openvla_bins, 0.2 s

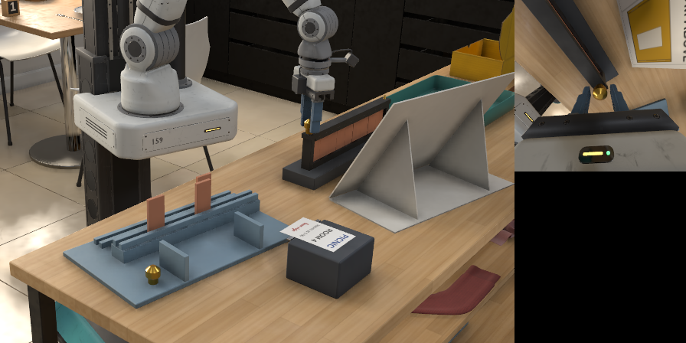R 118 -106 1727, -4 92 40, 39 38 -84, 36. Base. Camera 732, 4 -92 -40

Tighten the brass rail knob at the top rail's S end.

127 128 128 131 54 96 84 128 128 128
